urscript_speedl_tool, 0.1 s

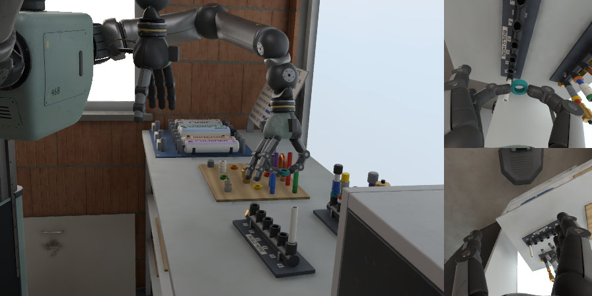R -140 212 1058, 0 100 0, 20 0 98, 126, tips 0 -75 145, 23 74 147, 0 74 147, -23 74 147. L 165 383 1170, 6 97 -24, 92 4 39, 23, tips 0 23 129, 23 -84 142, 0 -18 131, -23 -83 143. Base. Camera 573, 1 27 96, 100 -4 0

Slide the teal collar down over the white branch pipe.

speedl(in_tool([0.000, -0.004, 0.000, 0.00, 0.00, 0.00]), a=5) # right
rq_move(0) # right
set_thumb([0.000, 0.000, 0.000]) # right
set_index([0.000, 0.000, 0.000]) # right
set_middle([0.000, 0.000, 0.000]) # right
set_ring([0.000, 0.000, 0.000]) # right
speedl(in_tool([-0.213, -0.067, 0.055, 0.08, 0.02, 0.28]), a=5) # left
rq_move(238) # left
set_thumb([0.000, 0.000, 0.000]) # left
set_index([0.000, 0.000, 0.000]) # left
set_middle([0.000, 0.000, 0.000]) # left
set_ring([0.000, 0.000, 0.000]) # left
set_base([0.000, 0.000, 0.00])
